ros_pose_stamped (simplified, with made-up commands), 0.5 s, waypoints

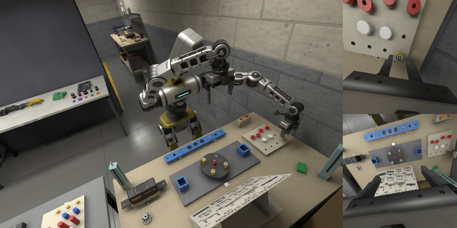R 402 41 1269, 0 0 -100, 0 100 0, 110. L 505 495 840, 0 0 -100, 1 100 0, 37. Base. Camera 886 -368 1685, -75 26 -61, 43 89 -16
right_pose: {position: {x: 0.4016, y: 0.0406, z: 1.2694}, orientation: {x: 0.000, y: 1.000, z: 0.000, w: 0.001}}
right_gripper: {position: 0.1100}
left_pose: {position: {x: 0.5048, y: 0.4953, z: 0.8397}, orientation: {x: -0.007, y: -1.000, z: 0.001, w: 0.001}}
left_gripper: {position: 0.0375}
base: {forward: 0.0000, left: 0.0000, turn_left: 0.000}

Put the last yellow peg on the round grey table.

right_pose: {position: {x: 0.4017, y: 0.0406, z: 1.2693}, orientation: {x: 0.000, y: 1.000, z: 0.000, w: 0.001}}
left_pose: {position: {x: 0.5060, y: 0.4945, z: 0.8075}, orientation: {x: -0.007, y: -1.000, z: 0.000, w: 0.001}}
